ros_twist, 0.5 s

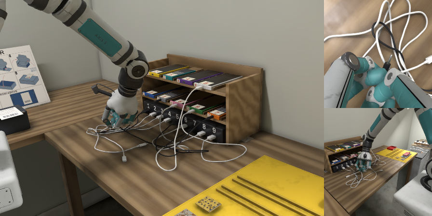R 494 160 40, -22 40 -89, 97 4 -22, 9, tips 0 -4 133, -21 7 90, 11 14 132, 15 3 115, 10 -8 116. Base. Camera 165 -793 459, 45 83 -34, 86 -50 -7

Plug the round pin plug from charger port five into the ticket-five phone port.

twist: {linear: {x: 0.000, y: 0.000, z: 0.000}, angular: {x: 0.00, y: 0.00, z: 0.00}}
gripper: {position: 0.005}
thumb: {thumb_x: 0.000, thumb_y: 0.000, thumb_z: 0.000}
index: {index_x: 0.000, index_y: 0.000, index_z: 0.000}
middle: {middle_x: 0.000, middle_y: 0.002, middle_z: 0.000}
ring: {ring_x: 0.000, ring_y: 0.000, ring_z: 0.000}
little: {little_x: 0.000, little_y: 0.000, little_z: 0.000}
cmd_vel: {linear: {x: 0.000, y: 0.000}, angular: {z: 0.000}}
